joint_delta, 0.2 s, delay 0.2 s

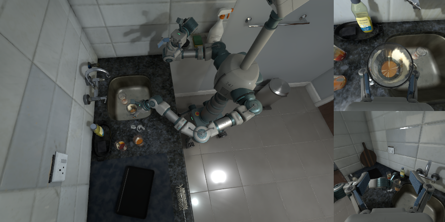R joints 80 20 -8 129 51 -99 -150, 469 -129 485, 83 55 -7, 55 -83 -5, 96. L joints 90 14 -79 74 -132 61 48, 727 -21 125, 71 -23 -67, -31 -95 0, 64. Torso joints 289. Camera 664 432 1099, -15 -36 -92, -95 30 4

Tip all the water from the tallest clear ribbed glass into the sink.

R500500500500500500500500 L492483512490587435349490
